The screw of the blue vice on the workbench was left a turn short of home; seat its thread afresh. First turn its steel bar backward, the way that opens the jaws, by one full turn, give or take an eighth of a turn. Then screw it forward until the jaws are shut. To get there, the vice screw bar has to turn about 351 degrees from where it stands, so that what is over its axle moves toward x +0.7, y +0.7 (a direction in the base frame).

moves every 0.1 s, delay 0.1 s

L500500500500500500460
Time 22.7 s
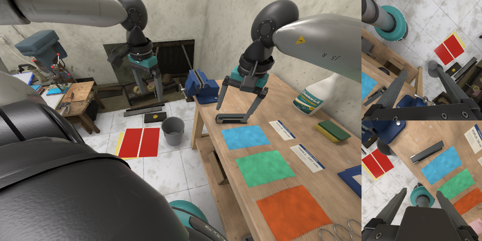C550 R543575320499600500584501446080e585520268 L474573343501600500416501555080e416502309

L500501502502502499460
L501504506505506498460
L501507511509510498460
L501508515513513497460
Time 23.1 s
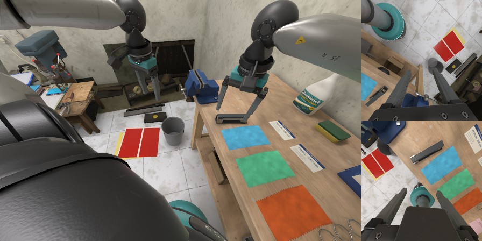C550 R543575320499600500584501446080e586520268 L474574345503600506420499560052e415504308

L502508516515515496460
L503509516515515496461
L504509516515515497500e489561493
L505509518517516498500
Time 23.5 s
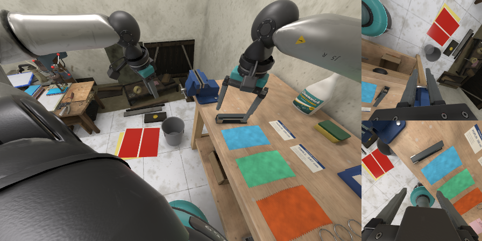C550 R543575320499600500584501446080e586520268 L475578352512596525434488575016e409518305

L504510521520517498500
L504509522522518498500
L504509521523518498500
L505508521523518499500
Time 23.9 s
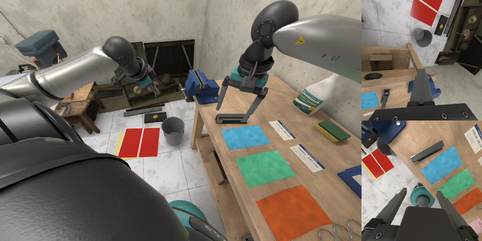C550 R543575320499600500584501446080e585520267 L477582361525584548455466582000e407546298

L506507521524517500500
L507507521524516500500
L508507520525517500500
L510506519525516500500
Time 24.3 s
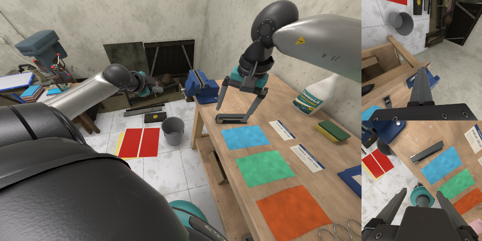C550 R543575320499600500584501446080e586520268 L480586370540563566475438574000e406558287

L511505519525515501500
L512505518525515501500
L512504517525514501500
L513503517526513501500
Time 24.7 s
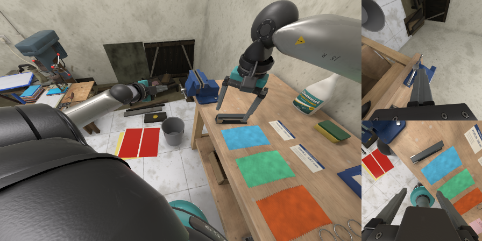C550 R543575320499600500584501446080e585520267 L484588378555537575491414550000e407562282

L515501516525512501500
L515500513523510501500
L514498511521508501500
L511498508517507501500
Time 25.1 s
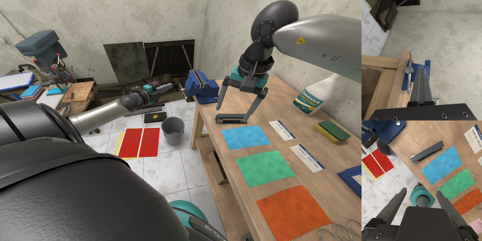C550 R543575320499600500584501446080e586520267 L490588385567511574498401516000e411566286

L509498506513505501500
L505499503507502501500
L502500500502501500500
hold
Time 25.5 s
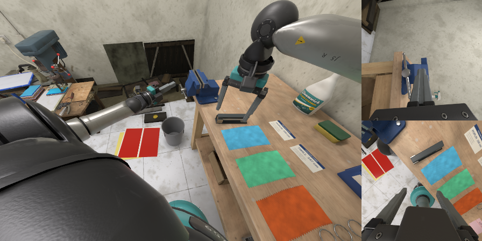C550 R543575320499600500584501446080e585520267 L493588387571500571500400500000e416569290

hold
L505500506
L511501512
L515503518
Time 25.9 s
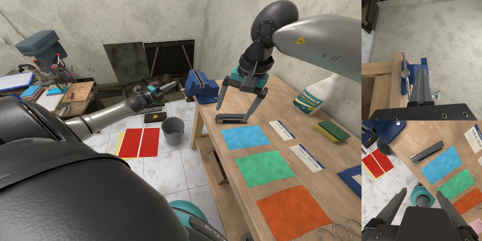C550 R543575320499600500584501446080e586520268 L495588389571500570500400500000e416569291

L516505521
L515507523
L513509523
L509512521
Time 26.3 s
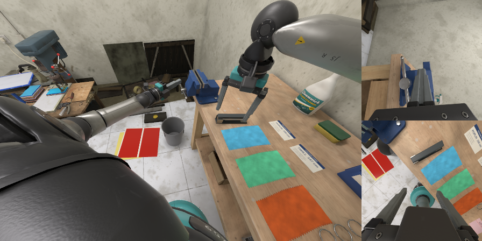C550 R543575320499600500584501446080e585520268 L501590398571500570500400500000e424570299

L505515517
L502517512
L499517508
L499519504
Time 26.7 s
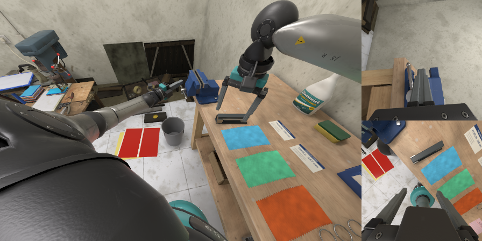C550 R543575320499600500584501446080e585520267 L503597405571500570500400500000e433571305

L499520501
L501524496
L502532491
L504534481
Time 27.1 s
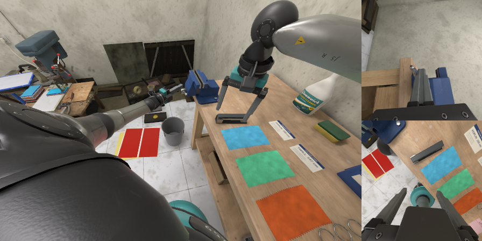C550 R543575320499600500584501446080e586520268 L503604405571498570499400499000e439574306

L506532472
L507523464
L508511460
L509496460
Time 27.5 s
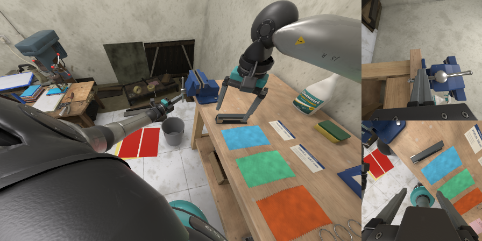C550 R543575320499600500584501446080e586520267 L505613393570500571499400500000e438580298

L509484461
L508472468
L505463480
L502458494
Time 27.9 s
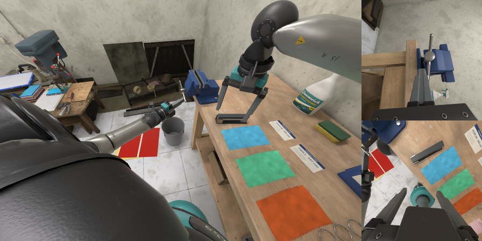C550 R543575320499600500584501446080e585520267 L507606380570502571501400502000e429582286

L500457505
L498458517
L495463527
L492479535
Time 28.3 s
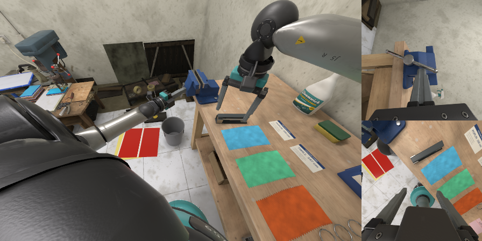C550 R543575320499600500584501446080e585520268 L507591385571502570501400502000e424577288

L490495537
L489505537
L489513534e516492524
L491519525e517498517
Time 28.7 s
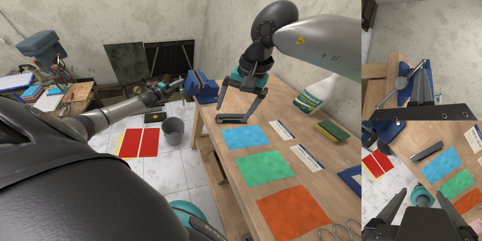C550 R543575320499600500584501446080e585520268 L504590399572500569500400500000e426570301

L494522517e516503511
L497521509e514505506
L497516505e510504503
L499505501e501501500
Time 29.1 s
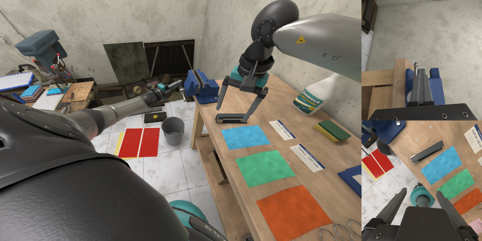C550 R543575320499600500584501446080e585520268 L502597405571499570499400500000e432570306

L499493497e492498497
L501483491
L503479485
L505481476
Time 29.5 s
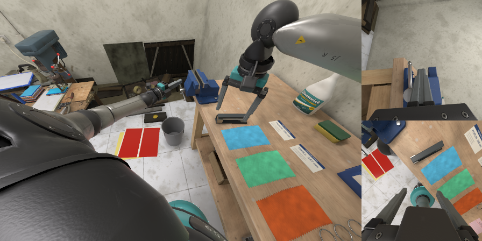C550 R543575320499600500584501446080e585520268 L502593402571500571500400500000e430569305

L507484470
L507493466
L507502466
L506510471
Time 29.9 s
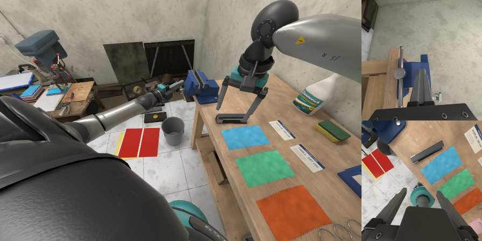C550 R543575320499600500584501446080e585520268 L505588389571501571500400501000e423572295

L505515477
L503515485
L502512491
L501507496
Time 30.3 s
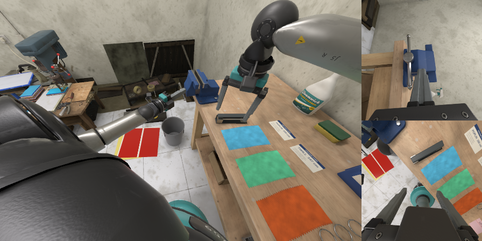C550 R543575320499600500584501446080e585520268 L507594380571500571500400500000e423578286

hold
hold
L501507498
L501514496
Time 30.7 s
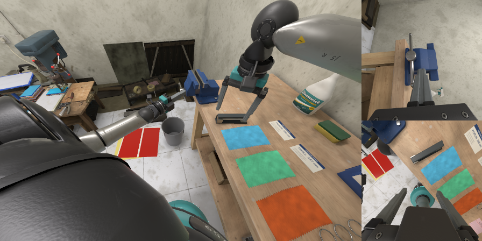C550 R543575320499600500584501446080e585520268 L507595380571500570500400500000e424579285

L501522497
L500528501
L499537510499500501500
L497540519
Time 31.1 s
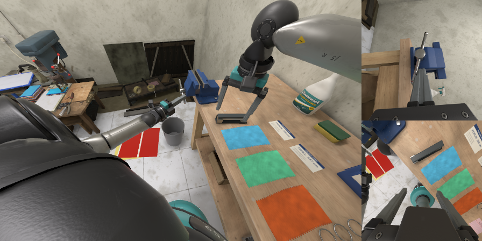C550 R543575321499600500584501446080e586520268 L507603380571498570499400498000e427581285

L495534530
L492523537
L490505541
L489491542
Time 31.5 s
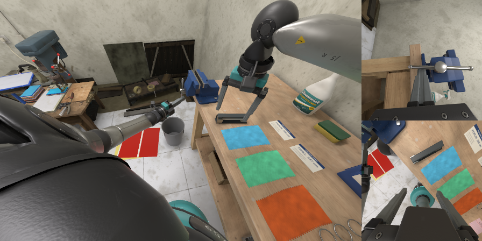C550 R543575320499600500584501446080e585520268 L506613392572498570499400499000e436581296

L489478538
L490466531
L494458516
L498455502
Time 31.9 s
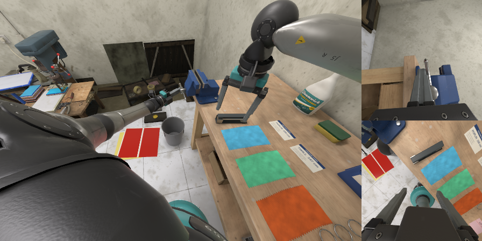C550 R543575320499600500584501446080e585520267 L503604404572501570501400500000e438574305

L502455488
L506458476
L510473465
L511489460
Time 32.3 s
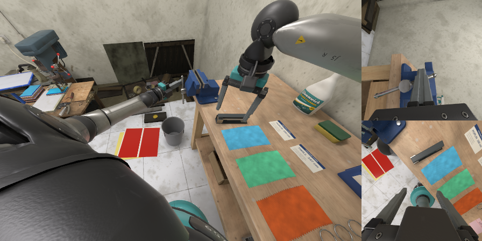C550 R543575320499600500584501446080e586520267 L504590397571501571501400501000e427571301

L511504459
L512517461
L510530470
L507540482e512514488
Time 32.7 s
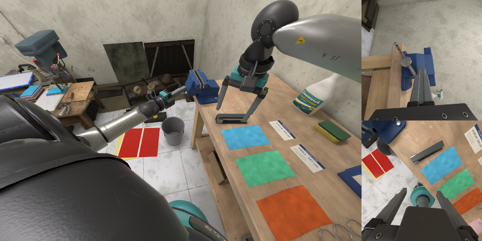C550 R543575320499600500584501446080e586520268 L507593382570500571500400500000e425578288

L504545497e515509502
L501545509e518505514
L498542523
L494535533
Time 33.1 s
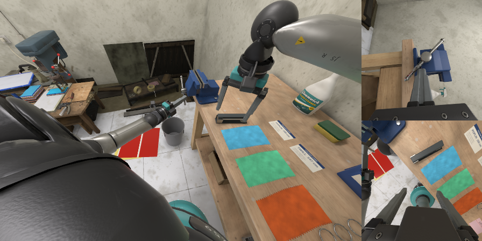C550 R543575320499600500584501446080e585520268 L508608384571497570498400498000e431583288

L490516539
L489501541
L489485540
L489473536
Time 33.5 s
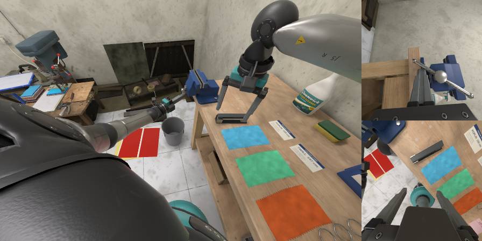C550 R543575321499600500584501446080e585520268 L506611398572498569499400498000e440579301

L492462523
L496457508
L500456493
L504456481
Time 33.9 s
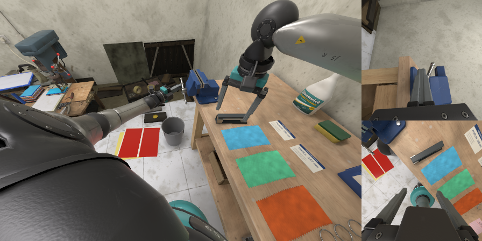C550 R543575320499600500584501446080e585520267 L504598403571502570502400501000e435573305

L509469469
L511484462
L511497462
L510507465
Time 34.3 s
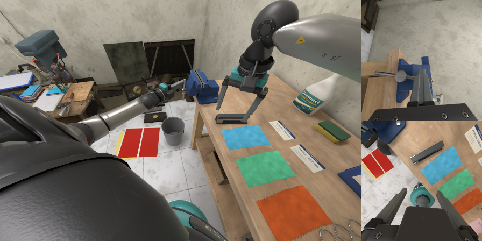C550 R543575320499600500584501446080e586520267 L507588391570501571501400501000e426574296

L509513472
L507517480500501499500
L505516487
L503514491
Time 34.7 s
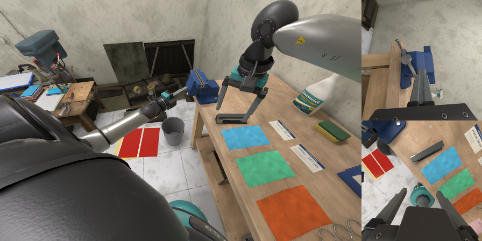C550 R543575320499600500584501446080e586520267 L509593382570500571500400500000e426580287

L502509495
hold
hold
hold
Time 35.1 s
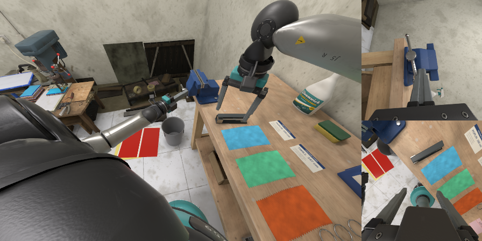C550 R543575320499600500584501446080e586520267 L510595380571500571500400500000e427581285

hold
L501502499
L501503498
L501504498
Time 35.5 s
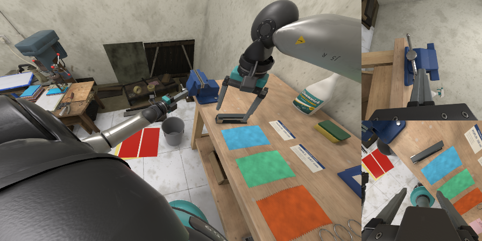C550 R543575320499600500584501446080e586520267 L510596380571500571500400500000e427582285

L500504498
L500504499
L500504499
L500503499
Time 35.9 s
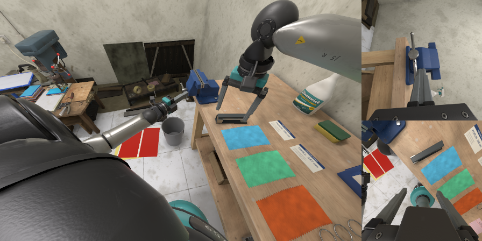C550 R543575320499600500584501446080e585520268 L510597380571500571500400500000e428582284

L500503499
L500503499
L500504499
L500504499
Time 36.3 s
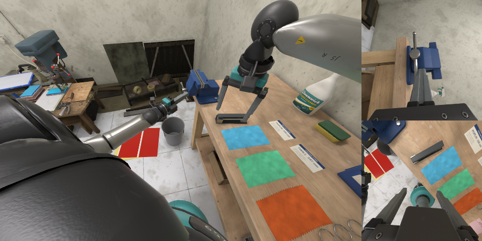C550 R543575320499600500584501446080e586520268 L510598379571499571500400500000e428582284

L500505499
L500506499
L500500500500500500500
hold
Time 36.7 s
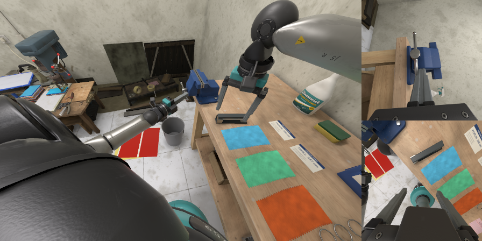C550 R543575320499600500584501446080e586520268 L510598380571499571499400499000e429583284

L500500500499500501500
L500501500
hold
hold
L496499497
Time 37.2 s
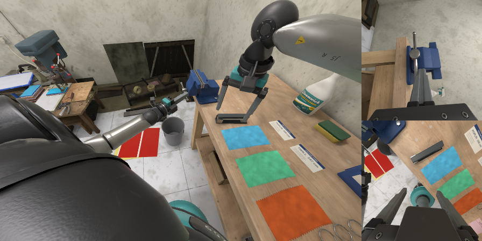C550 R543575320499600500584501446080e585520268 L510598379571499571500400499000e428583284

L490496494
L482494491499500501500
L477491488499500500540
L472491485500500500540
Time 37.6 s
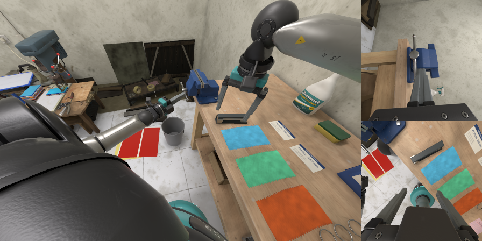C550 R543575320499600500584501446080e585520267 L505596376571501571501400501000e424581282

L468491483501500500540
L467492483500500500540
L470493484500500499540
L476495487501500499540
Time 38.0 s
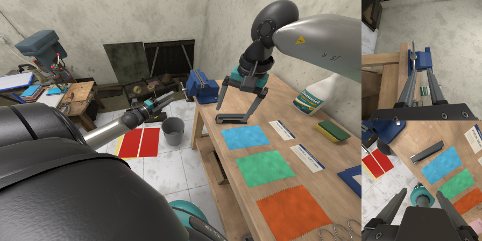C550 R543575320499600500584501446080e586520268 L491593369571501571501400501031e413574274

L483497491500500500540
L491498496500500500536
L497499499
hold
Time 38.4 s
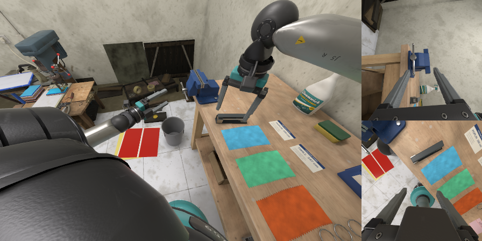C550 R543575320499600500584501446080e586520268 L485591366571501571500400500067e408569269

hold
hold
hold
hold
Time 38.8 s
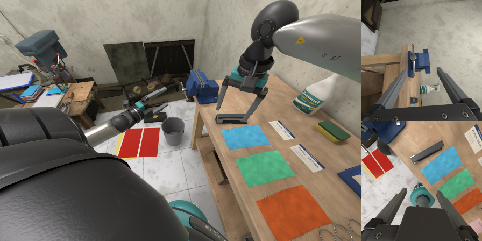C550 R543575320499600500584501446080e585520268 L485592366571500571500400500080e408570269

hold
hold
hold
hold
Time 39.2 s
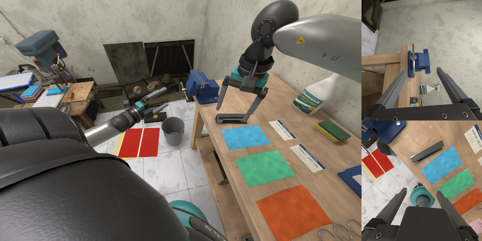C550 R543575320499600500584501446080e585520268 L485592366571500571500400500080e408570269

hold
hold
hold
hold
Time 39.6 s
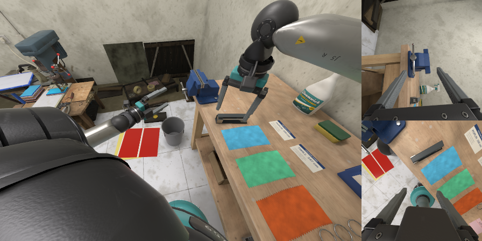C550 R543575320499600500584501446080e585520268 L485592366571500571500400500080e408570269

done
